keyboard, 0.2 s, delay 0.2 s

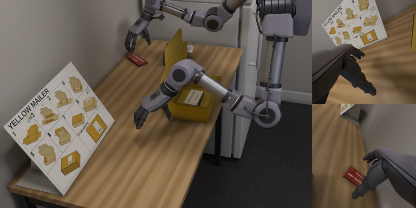R -138 870 1779, -3 100 -1, -78 -3 -63, 96, tips 15 -12 123, 26 105 124, 5 106 125, -16 107 122, -39 99 105. L -63 846 1122, 0 100 0, 100 0 7, 96, tips 15 12 123, 26 -106 124, 5 -106 126, -16 -107 122, -39 -101 104. Base. Camera 1809, -4 57 82, 100 7 0

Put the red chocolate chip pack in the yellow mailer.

-
